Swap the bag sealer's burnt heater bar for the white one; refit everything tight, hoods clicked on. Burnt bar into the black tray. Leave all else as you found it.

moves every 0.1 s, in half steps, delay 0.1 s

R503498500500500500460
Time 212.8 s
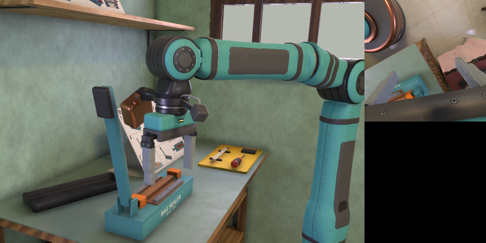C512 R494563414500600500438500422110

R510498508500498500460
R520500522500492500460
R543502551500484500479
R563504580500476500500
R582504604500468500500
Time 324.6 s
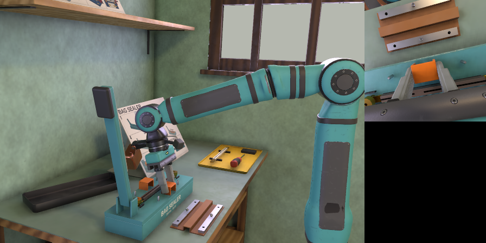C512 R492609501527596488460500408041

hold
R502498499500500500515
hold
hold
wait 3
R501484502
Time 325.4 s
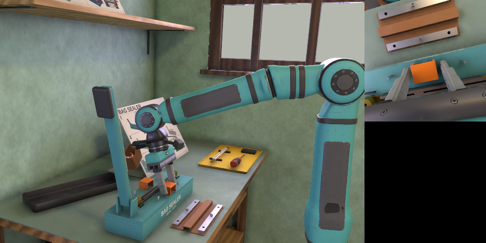C512 R492609501527596488460500408056

R501470502500506500500
R498450497500528500500
R495442489500554500500
R485450479500590500500
R474468467500616500500
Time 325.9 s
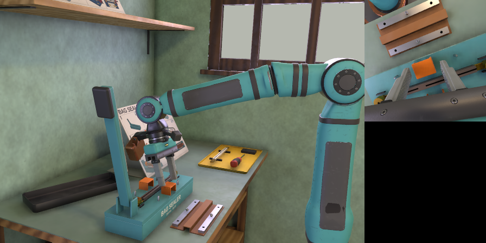C512 R491601500524596483442500418056

R463484458498632501500
R458492451498634501500
R458496451498632501500
R458498451497628500500
R461496454498622501500
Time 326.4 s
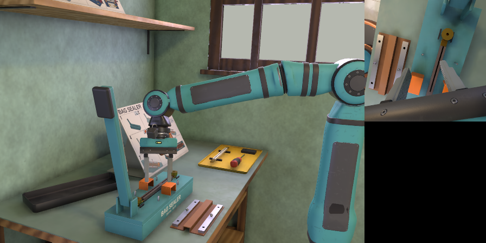C512 R482599490499596471400500503056

R463496458498616501500
R464496459498610501500
R467496460498606504500
R466498462498602504500
R472498466500592503500
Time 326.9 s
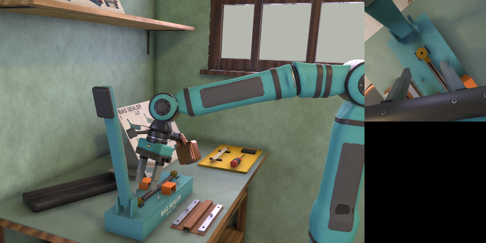C512 R474598482478595480431500573056

R476498473498576501500
R486498480498552501500
R493496490498528501500
hold
hold
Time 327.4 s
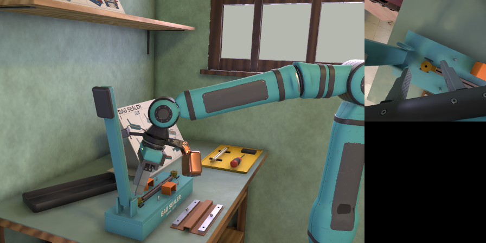C512 R469598476470595494478500598056

hold
R503510500500498500477
R503524500
R502536499
R502540499
R502532499
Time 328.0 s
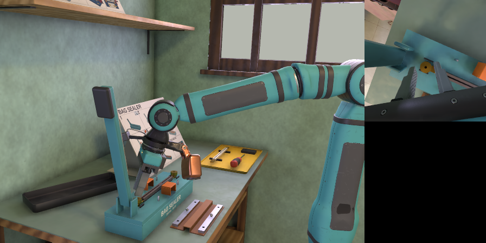C512 R469602476470595493478500598033

R503522500
hold
hold
hold
R503498500500500500467
hold
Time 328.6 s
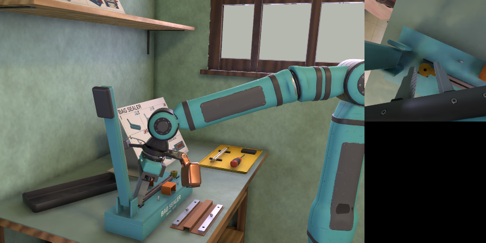C512 R469607476470595493478500597033

hold
hold
hold
hold
R502498499500466500500
R502498499500432500500
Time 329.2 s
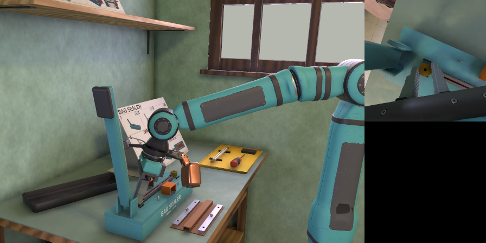C512 R469607476470595493477500597023

R503498500500404500500
R503498500501396502500
R503498500501392502500
R503498500501386502500
R503498500503380500500
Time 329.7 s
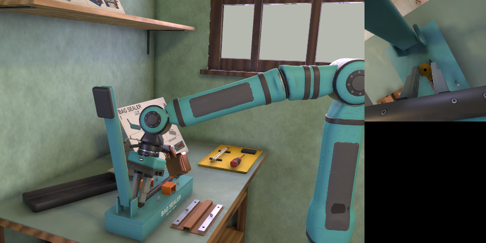C512 R469607476483595474418501557023

R501498502501376502500
R501498502501374502500
R500498500500374503500
R500498500500374503500
R500498500500376503500
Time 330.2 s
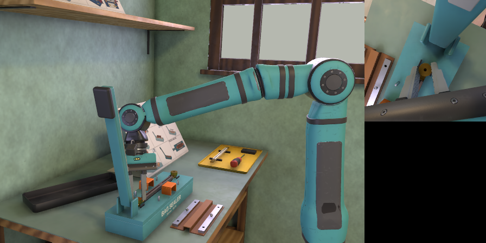C512 R470607476511595471406501467023

R498498501500376503500
R498498501500376503500
R498498501500388503500
R498498501500426503500
hold
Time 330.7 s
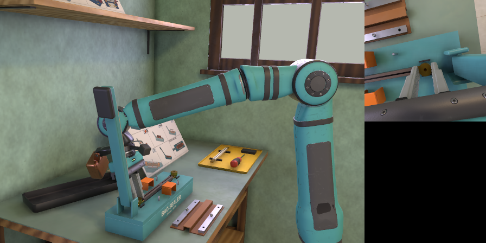C512 R470607476530595491469501405023

R498498501500490503500
hold
hold
hold
R500498500501544502510
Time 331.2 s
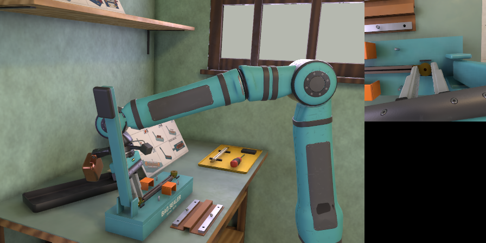C512 R470607476531595493477500403023

R500498500502588503508
R500498500501622502500
R500498500501628502500
R500498500500628500500
R503498500501628502500
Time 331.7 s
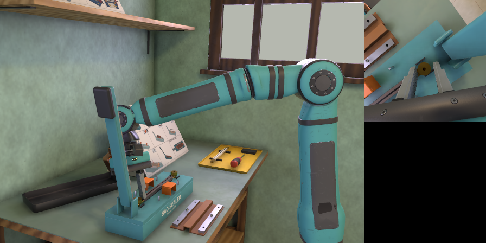C512 R469607476519595475419500441031

R504496499501628502500
R503498500501628502500
R500498500498626501500
R500498500498622501500
R501496502498618501500
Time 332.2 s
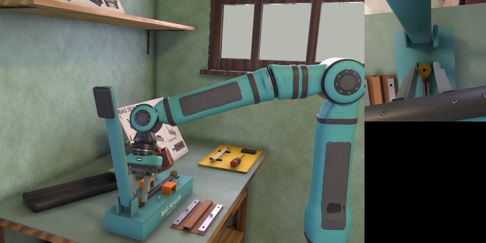C512 R469607476490595471406500534031

R503496500500612500500
R503496500500588500500
R502496499501552502500
hold
hold
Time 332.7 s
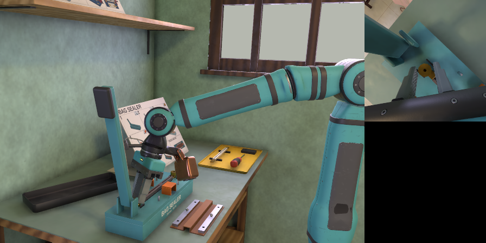C512 R469607476474595483446500584031

hold
R504498499500464500469
R506498498499426498500
R504498499499396498500
R503498500500384500500
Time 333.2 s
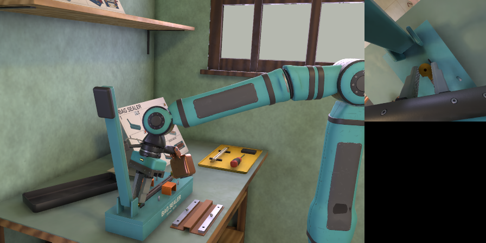C512 R470607476479595478427500569024

R503498500501380502500
R503498500501376502500
R503498500501372502500
R502498499501372502500
R502498499500372503500
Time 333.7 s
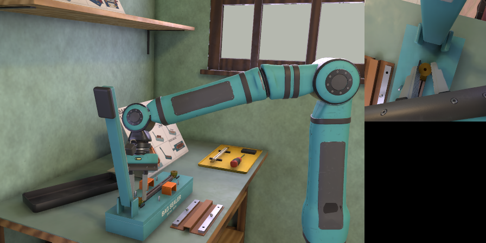C512 R470607476503595469400501492023

R500500500498372501500
R500500500498372501500
R500500500498372501500
R500500500498396501500
R500500500498436501500
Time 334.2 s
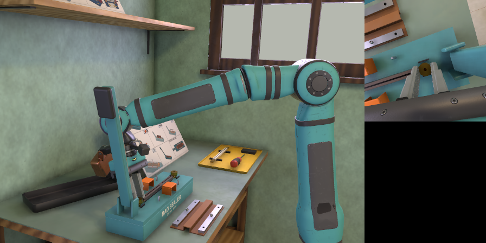C512 R470606476529595488460501408022

hold
hold
hold
R500500500501544502510
R500500500501588502509
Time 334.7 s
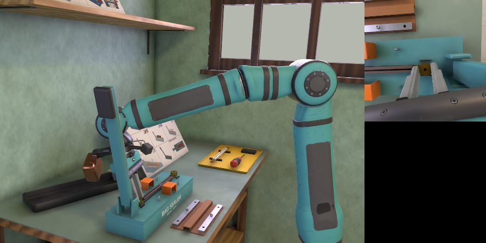C512 R470606476531595493477500403024

R503498500501622502500
R503496500501628502500
R504496499501628502500
R502498499500628500500
R502496499498628501500
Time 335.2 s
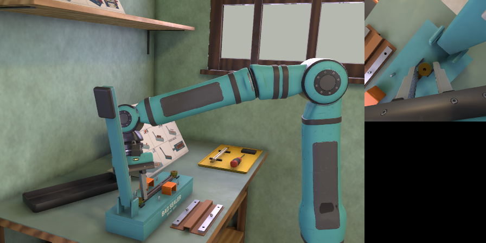C512 R470607476513595472410500457031

R500496500498628501500
R501496502501626502500
R501498502501624502500
R503498500501618502500
R503498500498612501500
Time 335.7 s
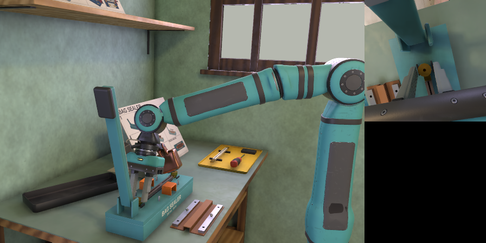C512 R470607476485595474414500550031

R503496500498588501500
R500496500500552500500
R501498502500520500500
hold
hold
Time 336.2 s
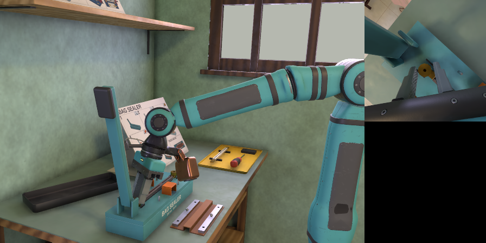C512 R470607476474595484448500585031

hold
R503496498500464500469
R505496497500428500500
R503496498500396500500
R504498499500384500500
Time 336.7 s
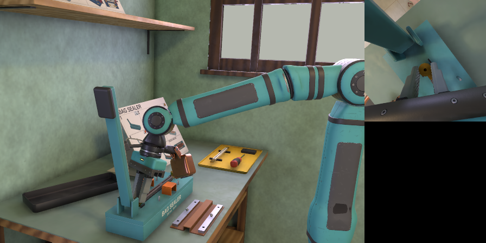C512 R470607476479595478428500569022

R503498500501378502500
R503498500501376502500
R503498500501374502500
R502498499501372502500
R500498500501372502500
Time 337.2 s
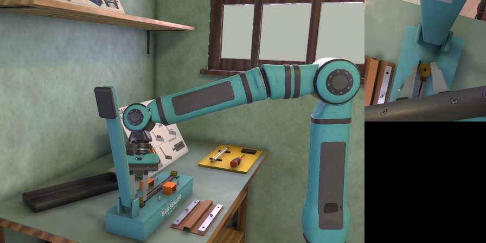C512 R470607476506595470402501482022

R500498500498372501500
R500498500498372501500
R500498500498372501500
R500498500498396501500
R500498500498438501500
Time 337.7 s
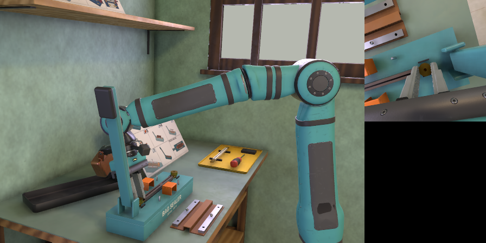C512 R471606476529595489460501408022

R500498500498476501500
hold
hold
hold
R500498500501544502510
R500498500501588502509
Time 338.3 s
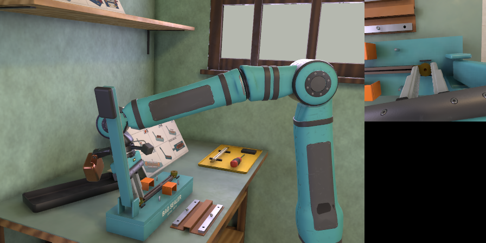C512 R471606476531595493477500403022

R500498500501622502500
R503496500500628503500
R502496499500628503500
R502496499500628500500
R502498499500628500500
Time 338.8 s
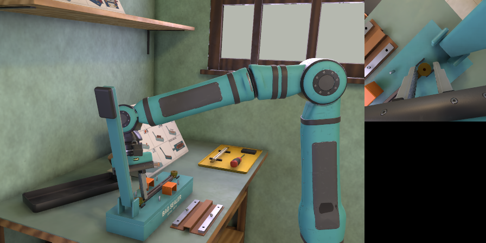C512 R470607476516595474414500449031

R501498502500628500500
R501498502501626502500
R501496502501622502500
R502496499501616502500
R503496500498612501500
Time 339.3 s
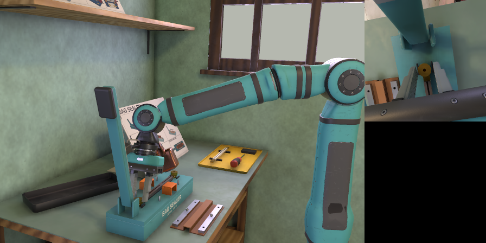C512 R470607476487595473409500542031

R503498500498590501500
R501496502498554501500
hold
hold
hold
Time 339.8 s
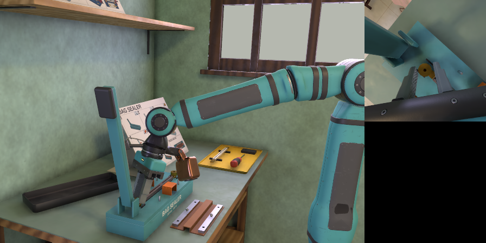C512 R470607476474595484448500585031

hold
R503498498500462500469
R505498497503426500500
R504498499500396500500
R504498499500386500500
R503498500500378500500
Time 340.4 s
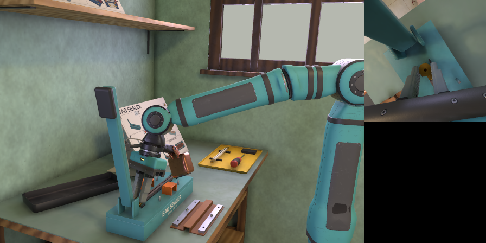C512 R470606476481595476422500562022

R503498500501374502500
R503500500501372502500
R500500500501372502500
R500500500501372502500
R500500500498372501500
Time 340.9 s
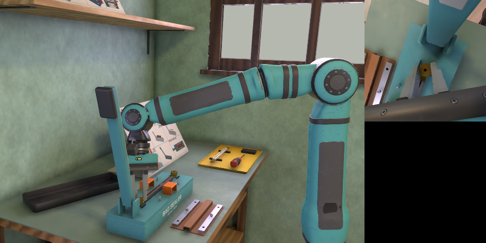C512 R471606476509595471404501473022

R500500500498372501500
R500500500498372501500
R498500501498396501500
R498500501498438501500
hold
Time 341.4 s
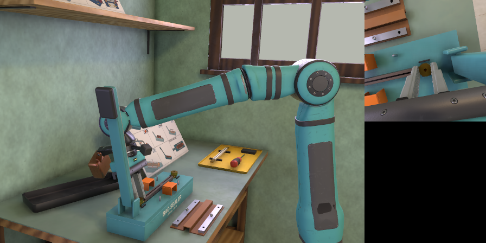C512 R471606476530595491467502406022

R498500501500494503500
hold
hold
hold
R499500498501542504510
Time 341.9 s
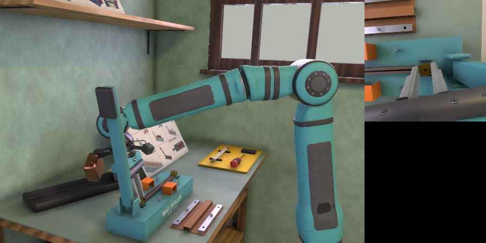C512 R471606476531595493477500403022

R499500498502586503509
R497500500502622503500
R501496502501628502500
R503496500500630503500
R503496500500628503500
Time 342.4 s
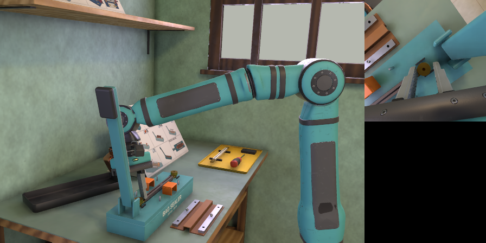C512 R470607476519595476420501440031

R502498499498628501500
R502496499498628501500
R502498499500626500500
R503496500501624502500
R501496502501618502500
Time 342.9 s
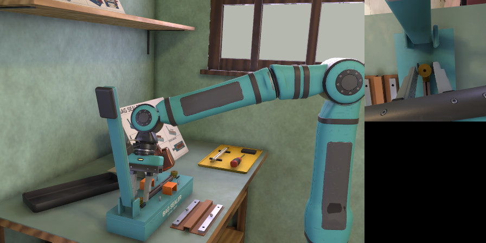C512 R470607476493595470403500524031

R501496502500612503500
R503498500498588501500
R503498500498552501500
R503498500
hold
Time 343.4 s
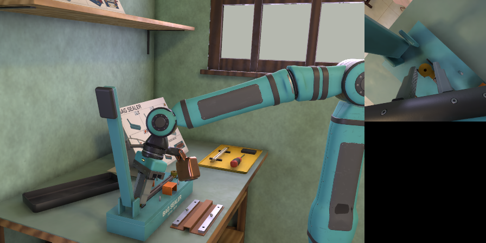C512 R470607476474595484447500585031

hold
hold
R502496499502464499469
R503496498502428499500
R503498498500396500500
R504498499500384500500
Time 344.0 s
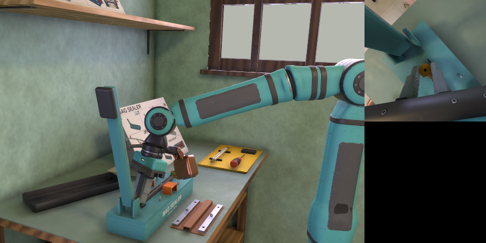C512 R470607476476595482439500579023

R503498500500378500500
R503498500500374500500
R501498502500374500500
R500498500500372503500
R500498500500372503500
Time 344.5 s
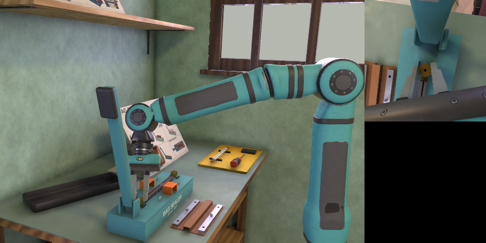C512 R471606475504595470400501492022

R500498500498372501500
R500498500498372501500
R498498501498372501500
R498498501498396501500
R497498500498438501500
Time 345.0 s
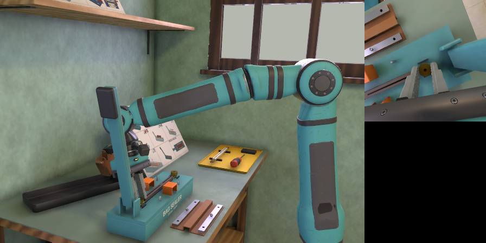C512 R471606476526595484443501418022

hold
hold
hold
R497500500501542504510
R497500500501586504509
